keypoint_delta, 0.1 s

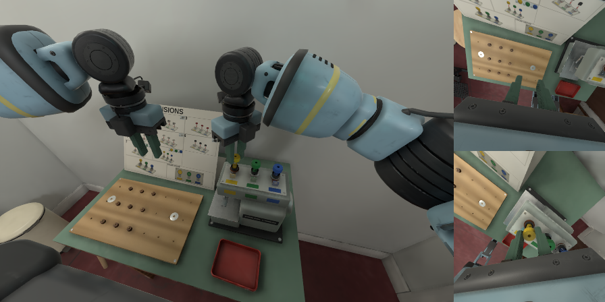R 23 281 297, 0 100 -1, 79 0 61, 25. L -195 256 288, 0 100 -1, 98 0 -22, 31. Base. Head 13 41. Camera 503, 0 66 75, 100 0 0

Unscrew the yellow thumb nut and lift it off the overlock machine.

R500495499506501505496501497 B500500500 E499500
